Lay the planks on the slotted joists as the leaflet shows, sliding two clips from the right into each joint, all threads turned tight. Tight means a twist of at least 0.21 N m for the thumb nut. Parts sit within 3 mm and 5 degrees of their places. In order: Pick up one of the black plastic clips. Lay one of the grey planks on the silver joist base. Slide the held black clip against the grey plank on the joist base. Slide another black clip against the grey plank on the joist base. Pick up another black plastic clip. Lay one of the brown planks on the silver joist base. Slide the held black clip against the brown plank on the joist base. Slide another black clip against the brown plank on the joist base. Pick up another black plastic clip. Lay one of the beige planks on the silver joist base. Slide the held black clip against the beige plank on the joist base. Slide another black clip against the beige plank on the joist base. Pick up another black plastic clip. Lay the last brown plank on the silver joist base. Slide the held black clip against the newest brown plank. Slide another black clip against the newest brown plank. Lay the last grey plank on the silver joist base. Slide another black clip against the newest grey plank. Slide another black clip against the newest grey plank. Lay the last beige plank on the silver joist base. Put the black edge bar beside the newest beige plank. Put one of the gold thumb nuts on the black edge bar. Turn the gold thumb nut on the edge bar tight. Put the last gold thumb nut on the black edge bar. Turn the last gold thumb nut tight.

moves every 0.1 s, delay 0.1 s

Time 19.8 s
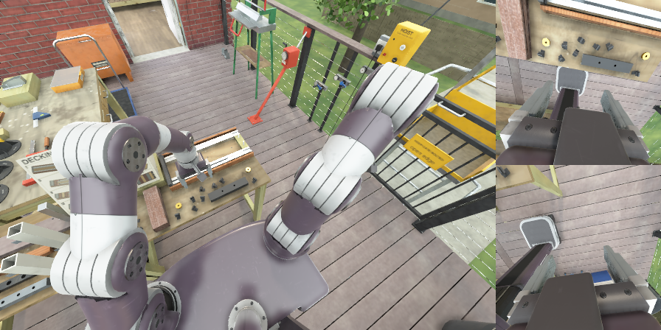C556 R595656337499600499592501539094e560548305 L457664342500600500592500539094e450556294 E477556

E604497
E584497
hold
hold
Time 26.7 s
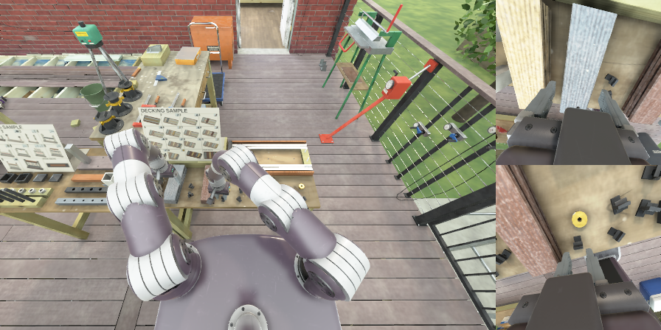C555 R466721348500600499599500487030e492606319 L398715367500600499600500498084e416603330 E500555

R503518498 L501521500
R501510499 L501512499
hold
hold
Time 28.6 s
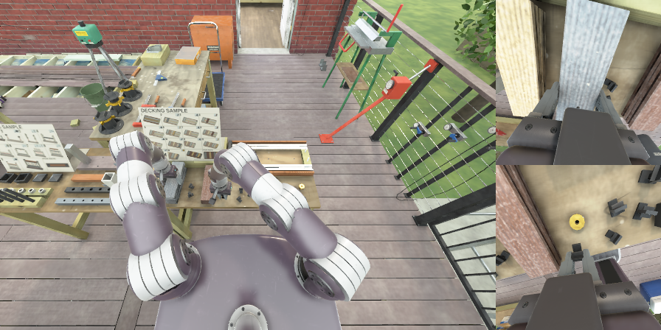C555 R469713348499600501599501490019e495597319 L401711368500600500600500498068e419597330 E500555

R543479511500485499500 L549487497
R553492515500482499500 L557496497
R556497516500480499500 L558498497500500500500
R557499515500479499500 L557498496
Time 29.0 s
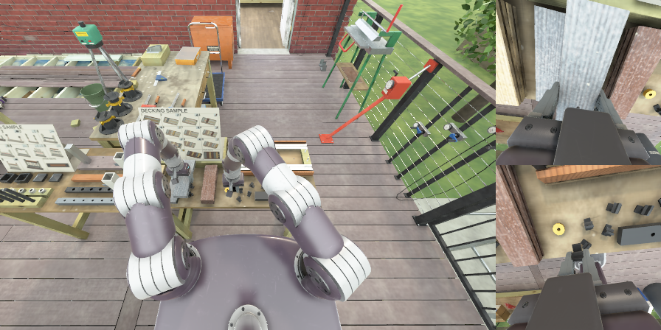C555 R487708354499600500599501514019e506589325 L421709367500600500600500498068e431591332 E500555

R556499514500479499500 L557497496500499499500
R556499514500480499500 L557497496
R556500515501480499500 L557498496
R557500516501480499500 L558498496
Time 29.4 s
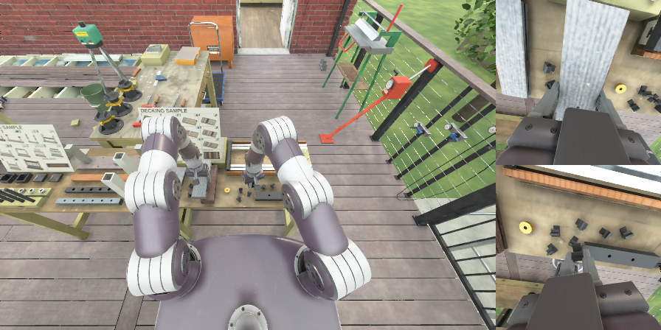C555 R510708360499600500591501542019e520587332 L444709365500600500600500499068e446588334 E500555

R557500516501479499500 L558498496
R557499515500479499500 L558498497
R557499515500480499500 L557498497
R556499515501480499500 L557498496501499500500
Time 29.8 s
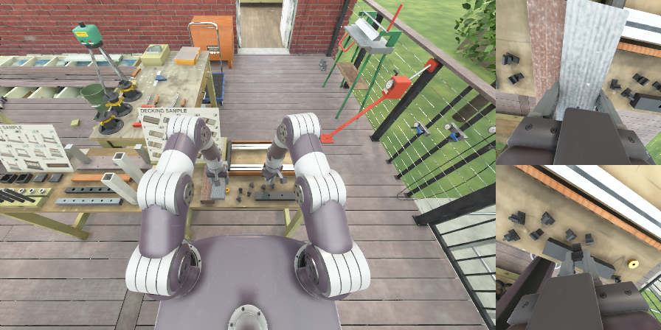C555 R532708367499600499575501566019e536588336 L467709364500600500600500499068e462588333 E500555

R556499515501480499500 L555498496
R556499515501479499500 L546498497500500499500
R556500515500479499500 L535498498
R555500516500480499500 L519498498
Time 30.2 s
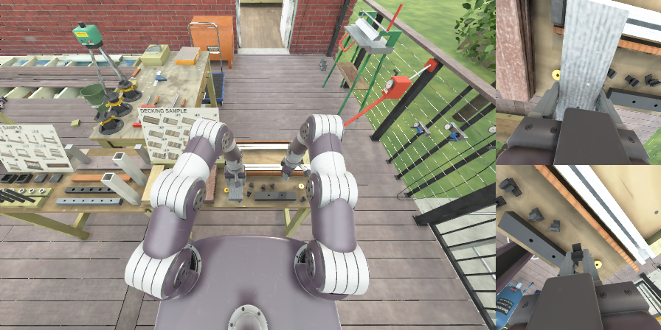C555 R555708374499600499552501585019e552591337 L485709363500600500600500500068e474590331 E500555

R555499516500480499500
R555499515501479499500
R555498515501479498500
R555498515501480498500
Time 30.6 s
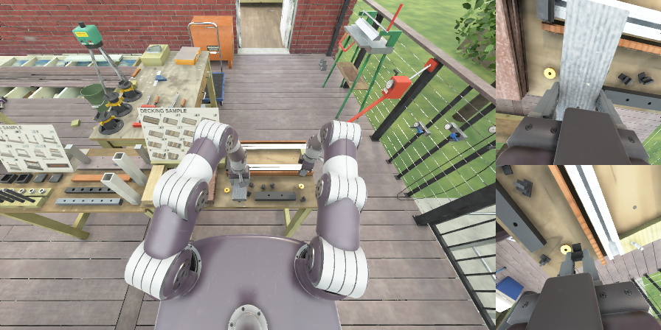C555 R577708380499600499526501597019e566598336 L487709363500600500600500500068e475590330 E500555

R554499515501481499500
R545499512501483499500
R534499509500487499500
R518499504500493499500
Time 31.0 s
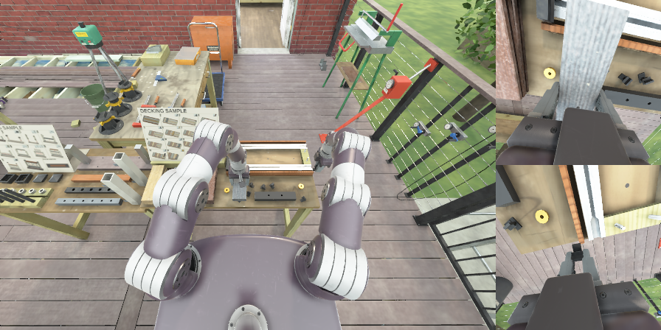C555 R594708385499600499504501600019e573605335 L487709363500600500600500500068e475590330 E500555

hold
hold
R499498499
hold
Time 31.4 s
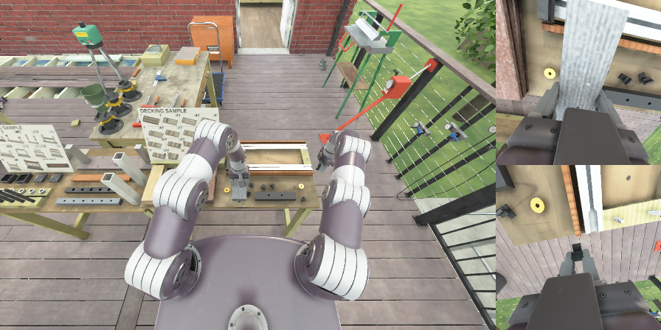C555 R598708386500600499500501600019e576609334 L487709363500600500600500500068e475590330 E500555

hold
hold
hold
R497498498 L498498499
R496498498 L497498499
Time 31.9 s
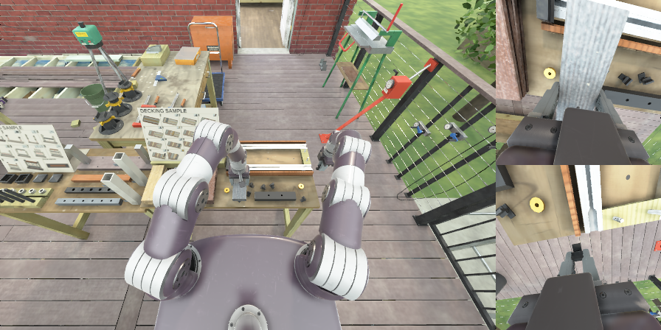C555 R598708386500600499500501600019e576609334 L487709363500600500600500500068e475590330 E500555

hold
hold
hold
B502500500
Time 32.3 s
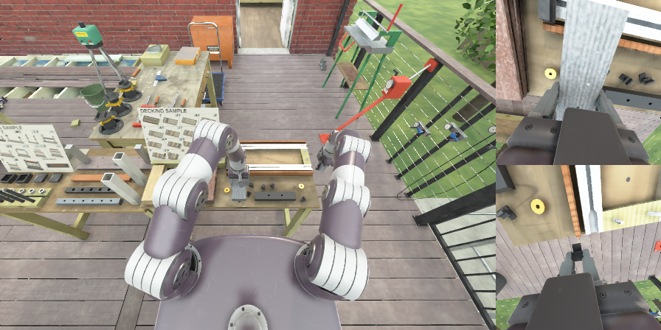C555 R597708386500600499500501600019e575609334 L487709363500600500600500500068e475590330 E500555

B509501500
B520502500
B532502500
B542503500
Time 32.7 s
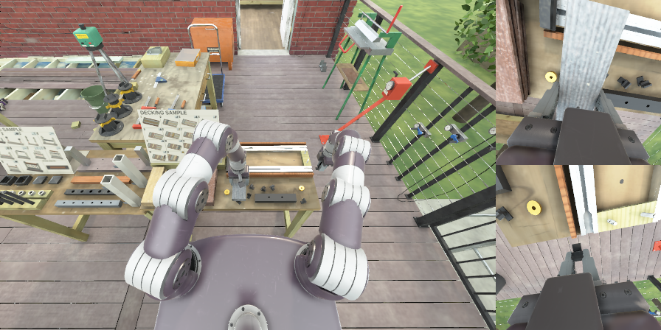C555 R597707388500600500500500600019e575609337 L487708365500600500600500500068e475591333 E500555

B549504500
B554504500
B556504500
B555504500
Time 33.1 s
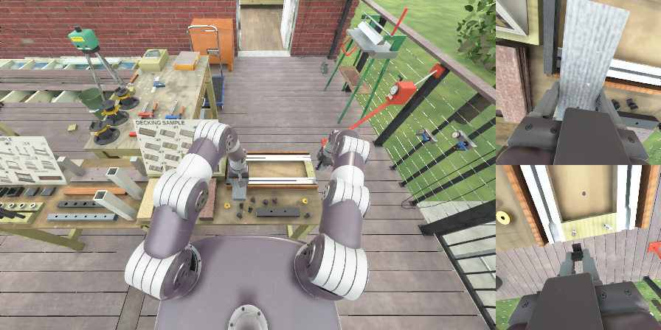C555 R597708387500600500500500600019e576610336 L487709364500600500600500500068e475591332 E500555

B551504500
B544503500
B534502500
B523502500
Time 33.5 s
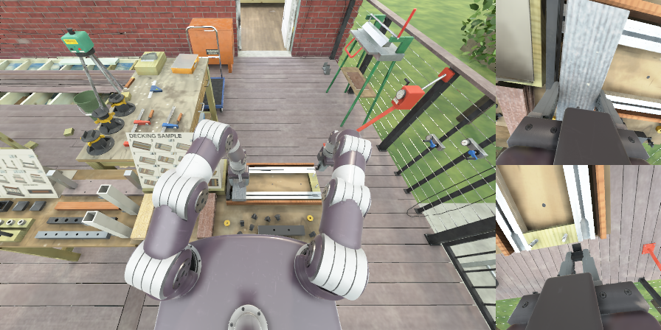C555 R597708385500600499500501600019e576608331 L487709362500600499600500500068e475590326 E500555

B511501500
R499498497
hold
hold
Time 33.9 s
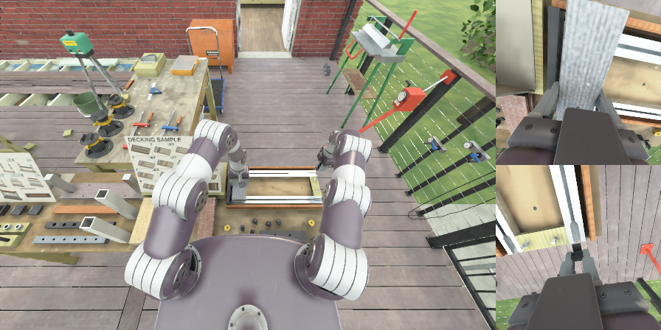C555 R597708385500600499500501600019e576608334 L487709362500600500600500500068e475590330 E500555

hold
hold
hold
hold
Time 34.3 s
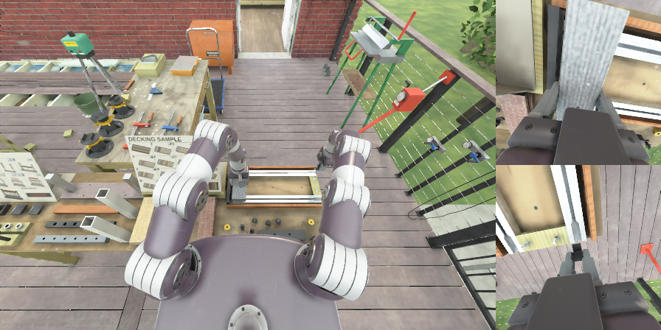C555 R597708386500600499500501600019e575609334 L487709363500600500600500500068e475590330 E500555

hold
R501505498 L502505498
R502512498 L504514500
R502515499 L503520500
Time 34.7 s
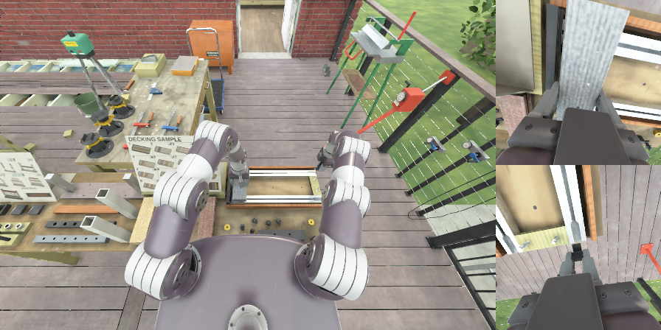C555 R598711386500600499500501600019e576612335 L488712363500600500600500500068e476593331 E500555

R502513499501500499500 L501519500
R501510499 L499515499
R499508498 L499512499501499500510
L499506499501499500507
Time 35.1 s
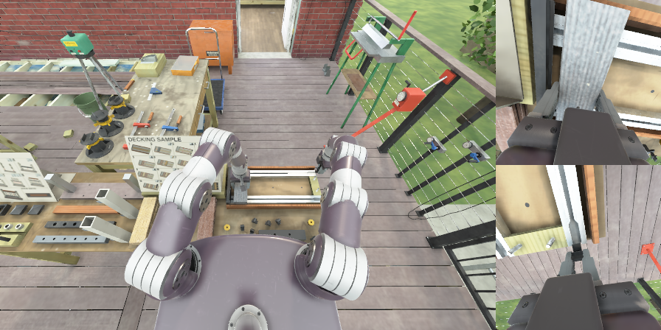C555 R598716386500600500500500600019e576617334 L488719364500600501600500500078e477600332 E500555

L499503499499500500500
R499499499 L499497500499500503500
L499494502500500507500
L500489504500500511500
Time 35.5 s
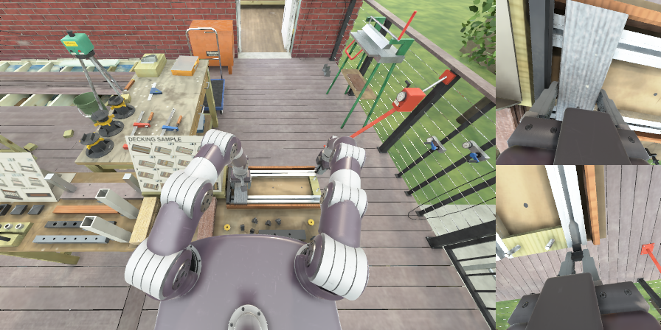C555 R599717386500600500500500600019e576617334 L488719364495600500600505500075e478600332 E500555

L500488505500500514500
L498489505501500512500
L496492504501500508500
L492496501500500504500
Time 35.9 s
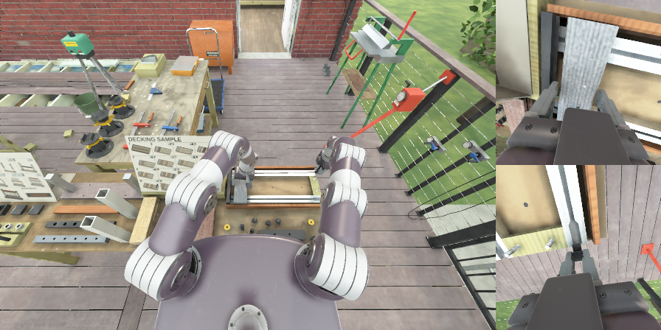C555 R598717386500600500500500600019e576617335 L488715367480598500598520500075e483601331 E500555

L490498499
L488499498
L488499498
L488499499
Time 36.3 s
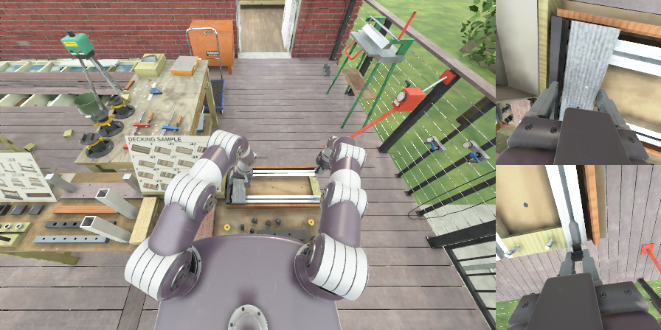C555 R598716386500600500500500600019e576617334 L484715367478598500598522500075e481600331 E500555

L489499499
L492499499
hold
hold
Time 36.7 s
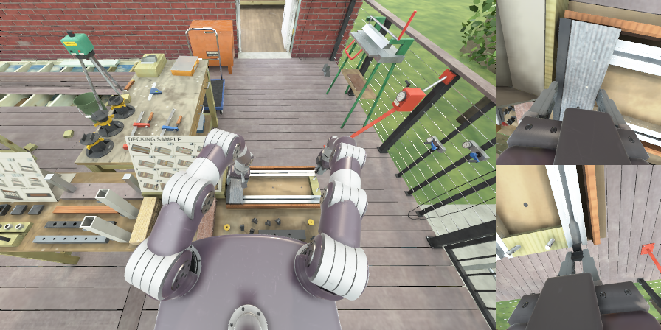C555 R598717386500600500500500600019e575617334 L481715367479598500598521500076e479599331 E500555

hold
hold
hold
R494501499
R490504499
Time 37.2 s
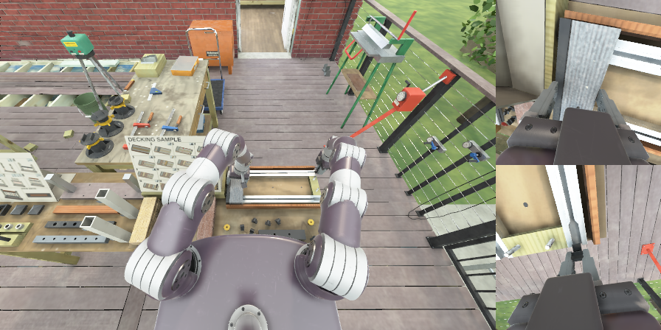C555 R597717386500600500500500600019e575617335 L481715367479598500598521500076e479599331 E500555

R488506499
R488505499
R490504499
R492503499
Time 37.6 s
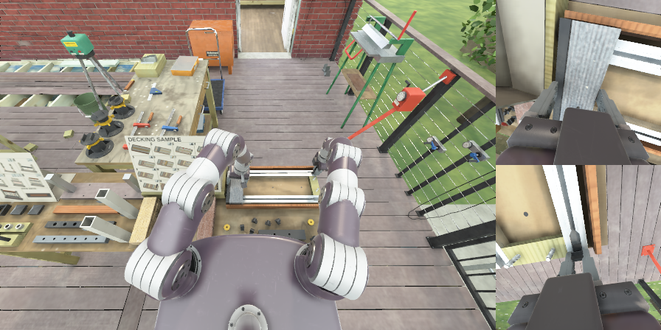C555 R593720386500600500500500600019e573618335 L481715367479598500598521500076e479599331 E500555

R494503498
R495503499
R494502500
R493503500
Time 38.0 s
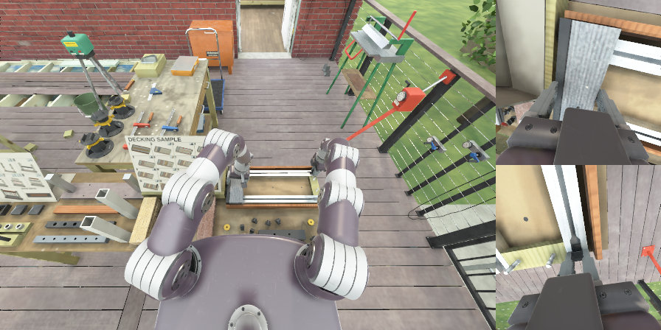C555 R592721387500600500500500600019e572620336 L481715367479598501598521500076e479599332 E500555

R492505501
R492506501
R492509500
R494511500
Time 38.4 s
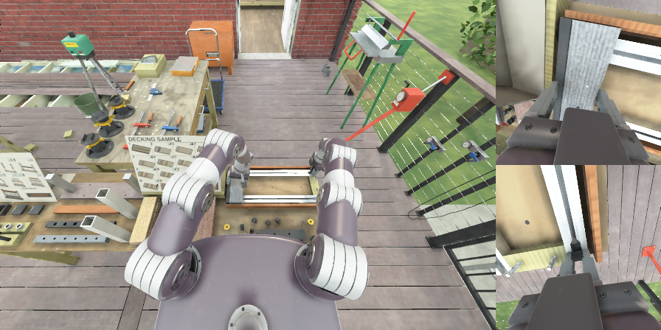C555 R591721388501600499500501600019e571621337 L481715368479598501598521500076e479600333 E500555

R494511499501500501500
hold
hold
R495512500 L496501500
Re499510499 Le501501501
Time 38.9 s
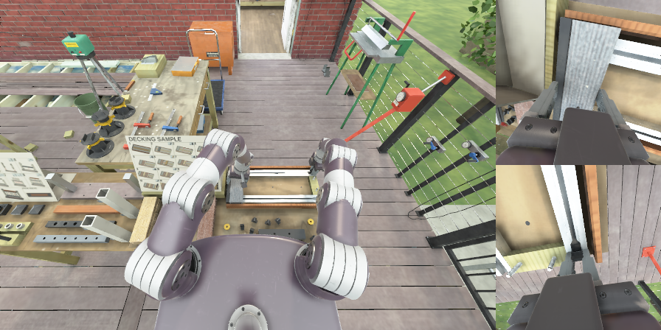C555 R590721388500600499500501600019e571621337 L481715368479598501598521500076e479600333 E500555

Re498510498 Le501500502
Re497510497 Le502499502
Re497511497 Le502499502
R495511500e498510497 L496500500e501500501
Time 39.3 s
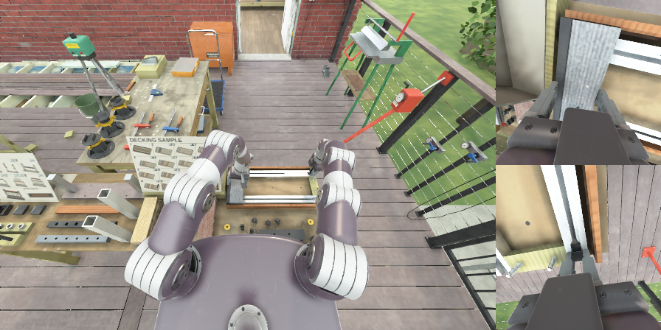C555 R591724388500600499500501600019e571625337 L481718368479598501598521500076e479603334 E500555

hold
hold
hold
R496504500 L498499501499500500500
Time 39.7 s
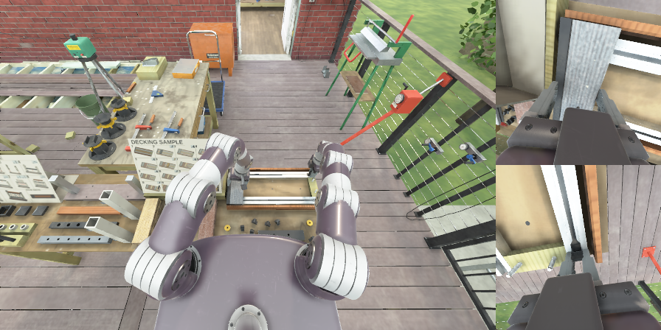C555 R591726388500600499500501600019e571627337 L482719368479598501598521500076e479604334 E500555

R499498500 L500497502499500497500
R505496499 L499493502499500492500
R512495499 L498488501500500487500
R516495499502500499500 L498482499500500487500
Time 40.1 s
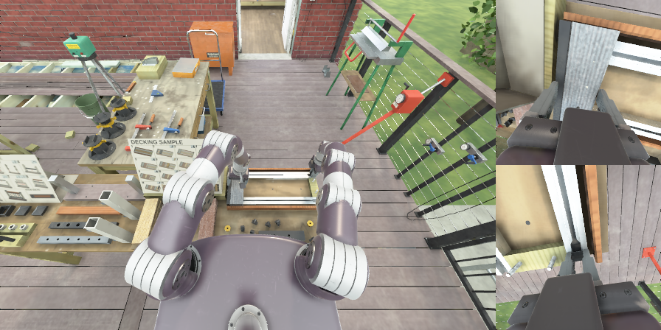C555 R593725386499600499500501600019e573625335 L482717367490600499600510499075e476600333 E500555

R516496499 L499477498501499490500
R510497499 L500470495
L500464489
L501471474499500500500
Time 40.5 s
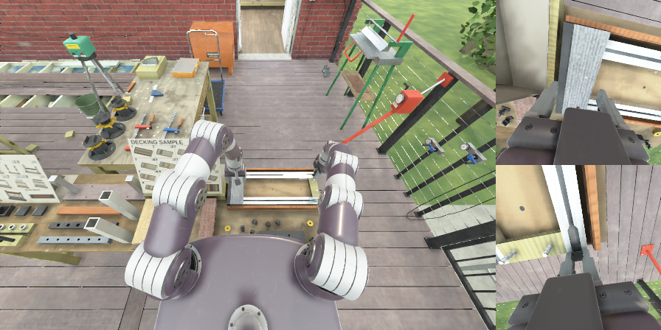C555 R598725387500600501500499600019e575627334 L482708366499600500600501500075e472592332 E500555

L501484459499500500519
L500495448
L497499444
L491500443
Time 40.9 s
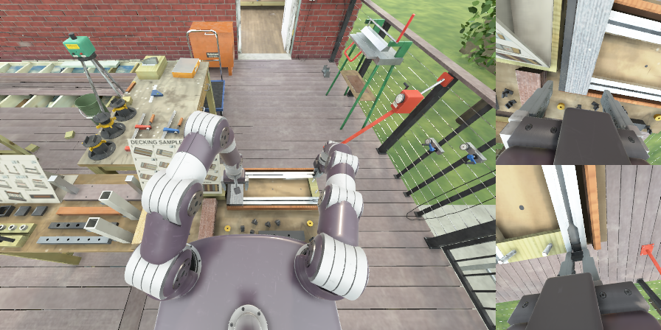C555 R598725387500600501500499600019e575626334 L482702347499600500600501500094e474578324 E500555

L483500445
L474500450
Re500502501 L467500454e477498474
Re500502499 L460500459500499500500e467501465
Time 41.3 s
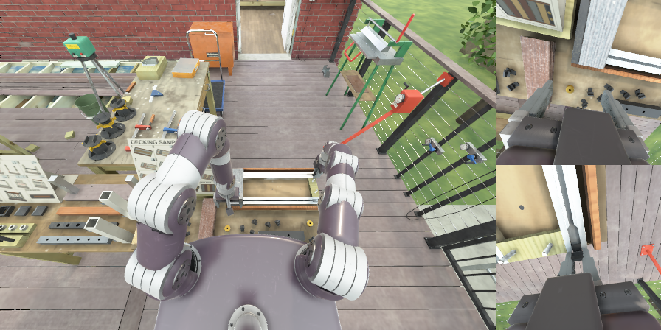C555 R597725386500600500500500600019e575627334 L473701326500600500600500500094e469575317 E500555

Re500502499 L454501462500499501500e462502464
R499498498e500502499 L451500467e461501469
Re500502500 L451500471e477501484
Re500501499 L459499477e468500477
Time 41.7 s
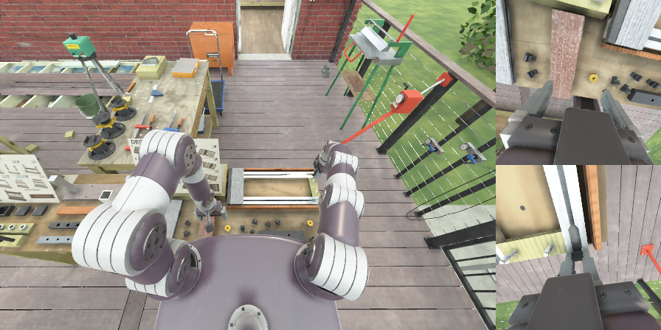C555 R598724387500600501500499600019e575627334 L457702314500600500600500501094e458575306 E500555

Re500502499 L464499479e472501477
Re500501498 L477499485e483501485
Le496501497
hold
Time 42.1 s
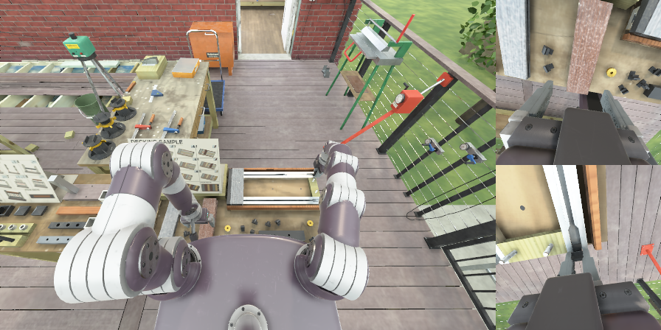C555 R598724387500600501500499600019e576627334 L447701308500600500600500501094e448575299 E500555

hold
hold
L499500499
hold
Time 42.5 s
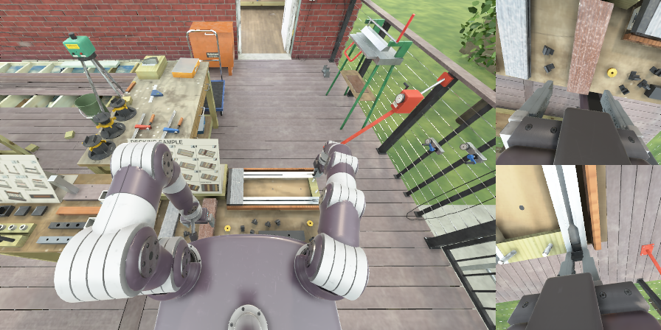C555 R598724387500600501500499600019e575627334 L447701308499600499600501501094e448575299 E500555

hold
R496499499500500502500
R493499500500500505500
R492499499500500506500
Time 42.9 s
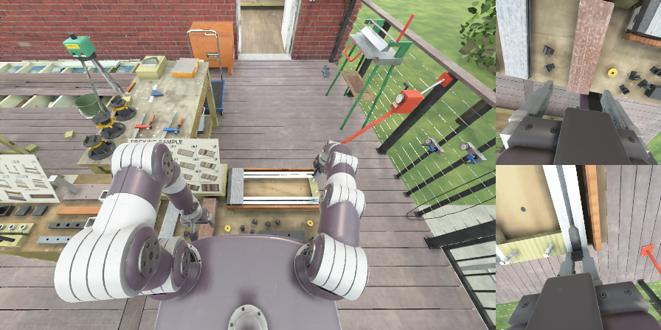C555 R596724387497600501500499600019e575628334 L447702308499600499600501501094e448575299 E500555

R493499499500500506500
R494501499500500504500
R494502499
R494504498
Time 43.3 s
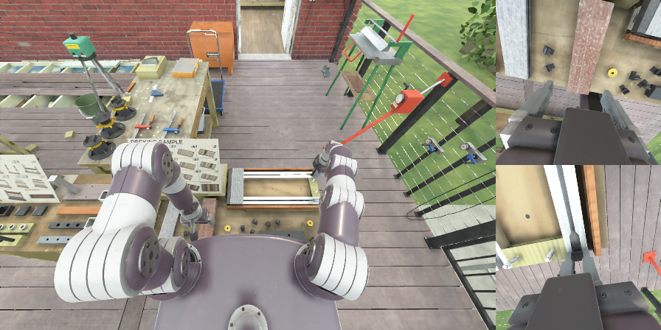C555 R594725387491600500500500600019e576630333 L447702308499600499600501501094e448575299 E500555

R495504499
R494504499
R493505500
R492506501
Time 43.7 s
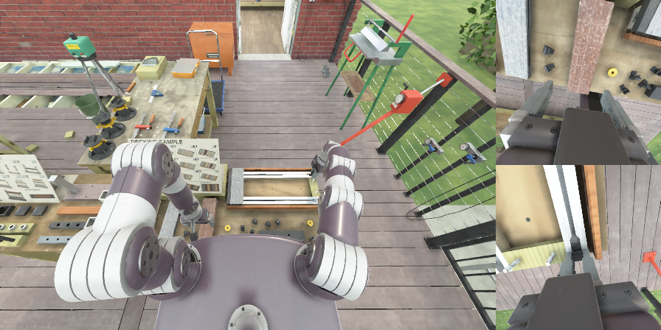C555 R593725388493600500500500600019e575631334 L447702308499600499600501501094e448575300 E500555

R492508501
R492510500
R493512500
R493513500
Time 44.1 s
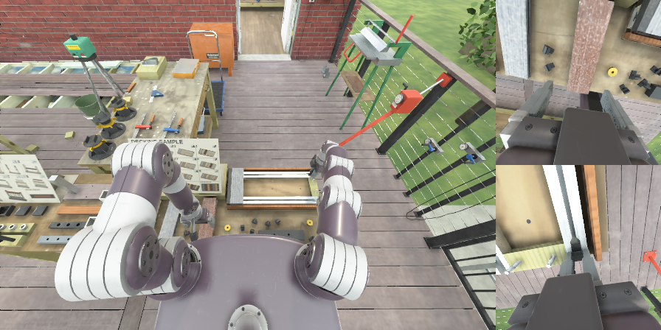C555 R592725389494600500500500600019e574632335 L447702309499600500600501501094e448575301 E500555

hold
hold
R495505500
R497498500
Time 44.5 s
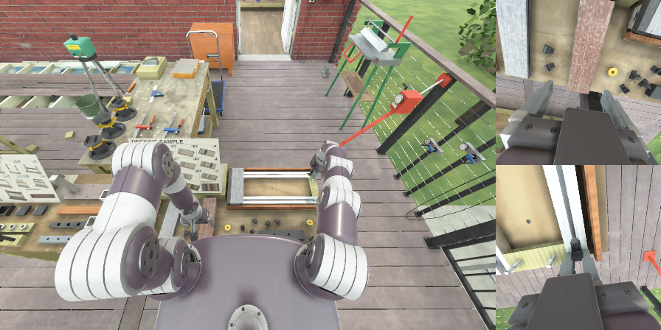C555 R592725389493600500500500600019e574631335 L447702309499600500600501501094e448575301 E500555

R504497499501500499500
R511496499501500496500
R515495499501500494500
R515496499501500494500
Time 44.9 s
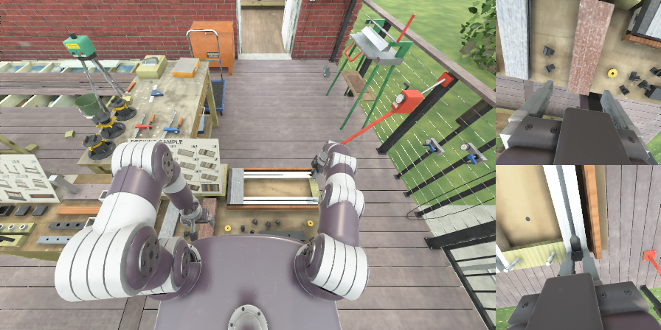C555 R595724387496600500500500600019e575628334 L447702308499600499600501501094e448575299 E500555

R509498499
R503499499500500498500
hold
hold
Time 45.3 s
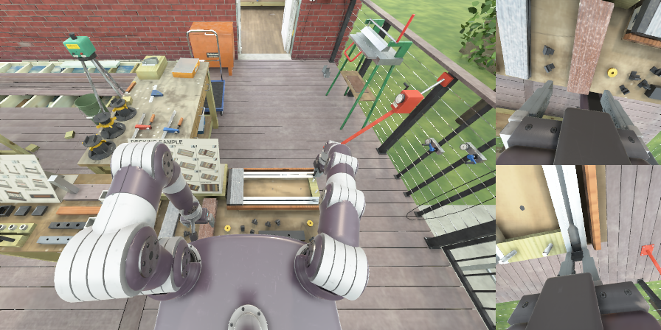C555 R598724387500600500500500600019e575627334 L447702308499600499600501501094e448575299 E500555

hold
hold
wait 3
R500499499
hold
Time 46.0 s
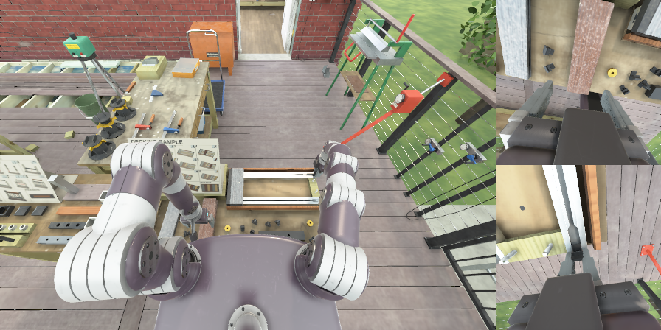C555 R598724387500600500500500600019e575628334 L447702308499600499600501501094e448575299 E500555

hold
hold
R494499498
R488500498
R488501499
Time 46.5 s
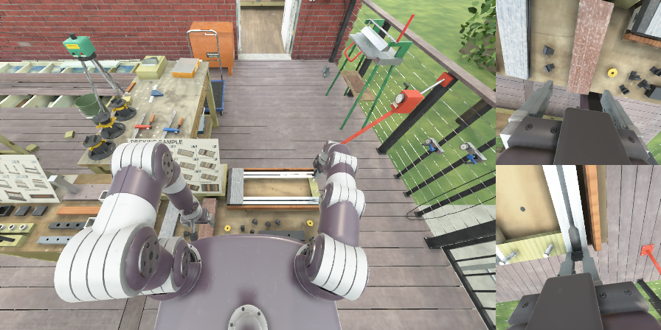C555 R596724387500600501500499600019e574626334 L447702308499600499600501501094e448575299 E500555

R492502499
R495503499
R496504499
R495504500
